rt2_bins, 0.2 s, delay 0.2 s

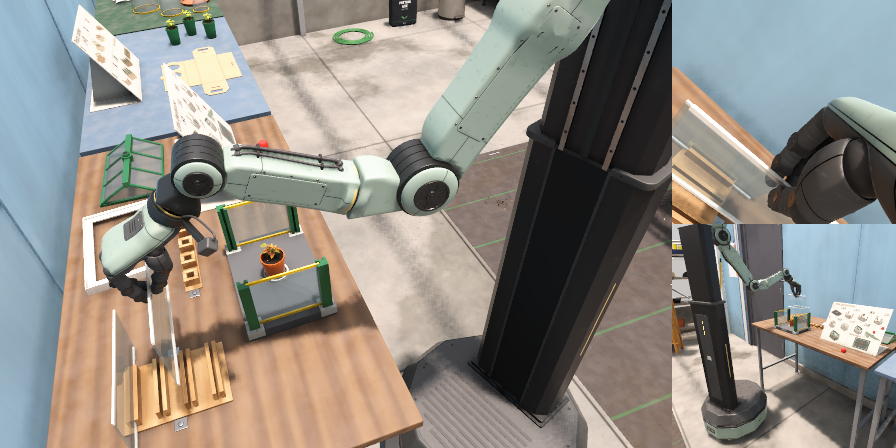R 700 -287 256, -1 -19 -98, 95 -32 5, 0, tips 19 47 148, 30 65 150, 8 65 149, -13 52 68. Base. Camera 743 343 857, -42 -61 -67, -79 61 -6

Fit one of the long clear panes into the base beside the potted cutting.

0 95 122 141 127 128 128 255 128 128 128 128 128 128 128 128 128 128 128 128 128 128 128
